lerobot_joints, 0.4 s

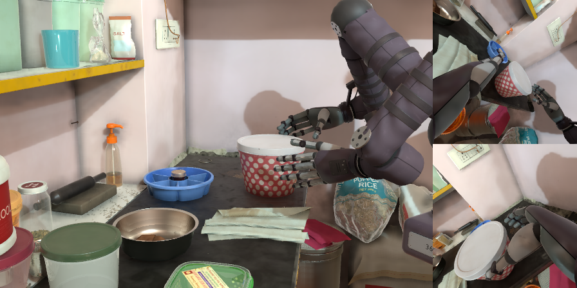R joints 61 26 -66 128 -77 -100 101, 74 -670 156, 90 9 -42, 9 -100 0, 114, tips 15 -25 137, 21 110 140, 4 109 140, -12 110 136, -28 111 118. L joints -78 56 -24 109 134 54 -50, 182 -438 159, -66 -74 -13, -75 62 24, 32, tips 61 -118 83, 27 -159 110, 4 -171 117, -19 -161 111, -41 -137 96. Torso joints 464. Camera 995 347 439, -52 -82 -23, -85 53 0
{"right_j1.pos": 61.3, "right_j2.pos": 25.6, "right_j3.pos": -66.1, "right_j4.pos": 128.1, "right_j5.pos": -77.3, "right_j6.pos": -99.6, "right_j7.pos": 100.6, "right_grip.pos": 100, "right_thumb_x.pos": 15.2, "right_thumb_y.pos": -25.0, "right_thumb_z.pos": 137.1, "right_index_x.pos": 21.3, "right_index_y.pos": 109.5, "right_index_z.pos": 140.5, "right_middle_x.pos": 4.1, "right_middle_y.pos": 109.4, "right_middle_z.pos": 140.3, "right_ring_x.pos": -12.5, "right_ring_y.pos": 110.1, "right_ring_z.pos": 135.6, "right_little_x.pos": -28.1, "right_little_y.pos": 110.9, "right_little_z.pos": 118.3, "left_j1.pos": -78.3, "left_j2.pos": 56.3, "left_j3.pos": -23.9, "left_j4.pos": 108.8, "left_j5.pos": 133.8, "left_j6.pos": 54.3, "left_j7.pos": -49.8, "left_grip.pos": 28, "left_thumb_x.pos": 61.3, "left_thumb_y.pos": -118.3, "left_thumb_z.pos": 82.6, "left_index_x.pos": 26.8, "left_index_y.pos": -159.2, "left_index_z.pos": 110.1, "left_middle_x.pos": 3.8, "left_middle_y.pos": -171.1, "left_middle_z.pos": 116.6, "left_ring_x.pos": -18.7, "left_ring_y.pos": -160.8, "left_ring_z.pos": 111.3, "left_little_x.pos": -40.9, "left_little_y.pos": -136.5, "left_little_z.pos": 96.3, "t1.pos": 464.5}

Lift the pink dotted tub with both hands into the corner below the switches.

{"right_j1.pos": 71.7, "right_j2.pos": 33.9, "right_j3.pos": -53.2, "right_j4.pos": 126.7, "right_j5.pos": -72.1, "right_j6.pos": -101.4, "right_j7.pos": 93.5, "right_grip.pos": 100, "right_thumb_x.pos": 15.2, "right_thumb_y.pos": -25.2, "right_thumb_z.pos": 137.2, "right_index_x.pos": 21.3, "right_index_y.pos": 109.6, "right_index_z.pos": 140.4, "right_middle_x.pos": 4.1, "right_middle_y.pos": 109.4, "right_middle_z.pos": 140.2, "right_ring_x.pos": -12.5, "right_ring_y.pos": 109.6, "right_ring_z.pos": 135.9, "right_little_x.pos": -28.2, "right_little_y.pos": 110.4, "right_little_z.pos": 118.6, "left_j1.pos": -81.2, "left_j2.pos": 63.5, "left_j3.pos": -20.8, "left_j4.pos": 103.7, "left_j5.pos": 141.4, "left_j6.pos": 53.3, "left_j7.pos": -52.7, "left_grip.pos": 28, "left_thumb_x.pos": 61.3, "left_thumb_y.pos": -118.3, "left_thumb_z.pos": 82.5, "left_index_x.pos": 26.8, "left_index_y.pos": -159.2, "left_index_z.pos": 110.0, "left_middle_x.pos": 3.8, "left_middle_y.pos": -171.1, "left_middle_z.pos": 116.7, "left_ring_x.pos": -18.6, "left_ring_y.pos": -160.2, "left_ring_z.pos": 111.6, "left_little_x.pos": -40.9, "left_little_y.pos": -136.5, "left_little_z.pos": 96.3, "t1.pos": 464.2}
